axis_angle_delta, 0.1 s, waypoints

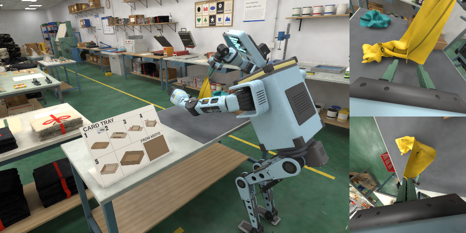R 555 -13 1114, 44 20 -88, -90 0 -44, 2. L 615 73 913, -33 -82 -46, -94 32 10, 50. Base. Camera -515 1234 1474, 71 -58 -40, -65 -76 -5

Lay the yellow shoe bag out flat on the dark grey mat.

right position: 0.0 0.0 0.0; rotation: 0.55 -0.40 -0.73 0.1; gripper: 0.0
left position: -0.6 -1.5 -0.8; rotation: -0.37 -0.68 0.63 0.1
base: 0.0 0.0 0.0
